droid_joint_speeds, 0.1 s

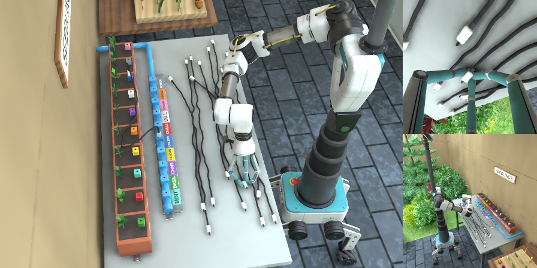R joints 63 11 -82 93 -110 74 54, 376 215 810, -8 36 -93, -92 -40 -8, 7, tips 0 -13 197, 3 8 196, -4 7 196. Torso joints 361. Base. Camera 544 1156 2294, 0 -62 -78, -100 0 0

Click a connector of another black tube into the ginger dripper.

[-0.28, 0.38, 0.09, 0.05, 0.33, -0.64, -1.54, 0.75, 0.000, 0.000, 0.000, 0.000, 0.000, 0.000, 0.000, 0.000, 0.000, 0.000, 0.000, 0.000, 0.00]
